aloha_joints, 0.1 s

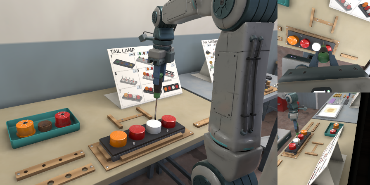R joints 8 3 -9 102 0 75 -39, 449 -122 1081, 0 -1 -100, 36 -93 1, 31. Torso joints 430. Base. Camera -117 388 1351, 74 -55 -40, -57 -82 6
[0.147, 0.055, -0.158, 1.776, -0.001, 1.305, -0.676, 0.28, 0.430, 0.000, 0.000, 0.000]

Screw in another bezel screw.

[0.162, 0.051, -0.141, 1.778, 0.001, 1.303, -1.155, 0.19, 0.430, 0.000, 0.000, 0.000]
